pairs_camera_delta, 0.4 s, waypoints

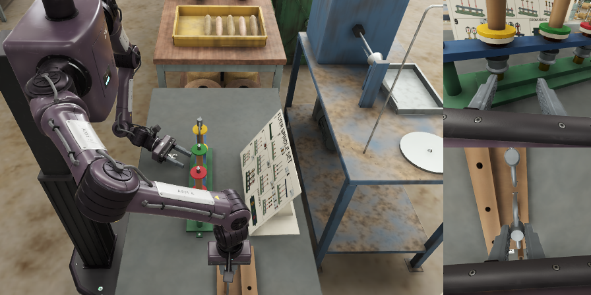R 17 342 1009, -2 70 72, -100 1 -4, 20. L -147 49 1441, 89 45 -9, -40 65 -65, 56. Base. Camera 1124, 2 -70 -72

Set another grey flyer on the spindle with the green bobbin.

R: position x=-2 y=-59 z=-42 rotation rx=+0.5 ry=-15.2 rz=-15.7 grip=-20 | L: position x=+6 y=+46 z=-46 rotation rx=+0.0 ry=-0.8 rz=+0.1 | base forward=+0 left=+0 turn_left=+0.0
